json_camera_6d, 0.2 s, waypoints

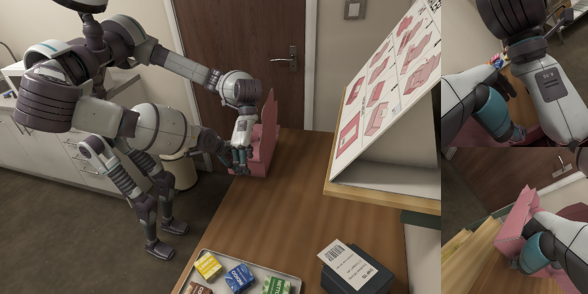R 80 91 1083, 52 79 31, 37 -54 75, 5, tips 21 49 153, 30 74 154, 6 75 155. L 95 53 993, 26 80 54, 32 -60 73, 69, tips 21 -13 153, 30 -103 155, 6 -104 155. Base. Camera 1576, -16 -80 -58
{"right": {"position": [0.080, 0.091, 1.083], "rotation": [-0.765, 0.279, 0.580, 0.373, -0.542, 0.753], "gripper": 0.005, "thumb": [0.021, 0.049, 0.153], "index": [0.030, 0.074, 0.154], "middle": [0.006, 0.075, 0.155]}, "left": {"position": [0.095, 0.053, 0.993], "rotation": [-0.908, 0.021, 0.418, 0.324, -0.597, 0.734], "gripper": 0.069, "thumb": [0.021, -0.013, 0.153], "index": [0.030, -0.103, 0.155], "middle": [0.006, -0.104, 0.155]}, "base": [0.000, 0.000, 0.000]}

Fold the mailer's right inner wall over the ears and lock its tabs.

{"right": {"position": [0.081, 0.095, 1.083], "rotation": [-0.767, 0.278, 0.579, 0.374, -0.539, 0.755], "gripper": 0.000, "thumb": [0.022, 0.059, 0.150], "index": [0.030, 0.069, 0.153], "middle": [0.006, 0.071, 0.153]}, "left": {"position": [0.096, 0.055, 0.993], "rotation": [-0.909, 0.020, 0.417, 0.324, -0.597, 0.734], "gripper": 0.070, "thumb": [0.021, -0.013, 0.153], "index": [0.030, -0.103, 0.155], "middle": [0.005, -0.104, 0.155]}, "base": [0.000, 0.000, 0.000]}
